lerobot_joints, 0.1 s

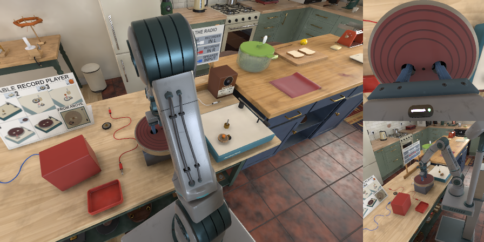R joints 2 21 -12 122 7 37 -9, 463 -91 137, 0 -1 -100, -17 -99 1, 60. Torso joints 563. Base. Camera -10 106 735, 57 -37 -73, -55 -84 0
{"j1.pos": 1.8, "j2.pos": 21.2, "j3.pos": -12.5, "j4.pos": 122.0, "j5.pos": 6.9, "j6.pos": 37.3, "j7.pos": -9.2, "grip.pos": 54, "t1.pos": 563.3, "forward.pos": 0.0, "left.pos": 0.0, "turn_left.pos": 0.0}

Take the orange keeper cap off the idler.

{"j1.pos": 1.6, "j2.pos": 20.0, "j3.pos": -12.7, "j4.pos": 121.7, "j5.pos": 6.5, "j6.pos": 38.6, "j7.pos": -8.8, "grip.pos": 54, "t1.pos": 563.4, "forward.pos": 0.0, "left.pos": 0.0, "turn_left.pos": 0.0}
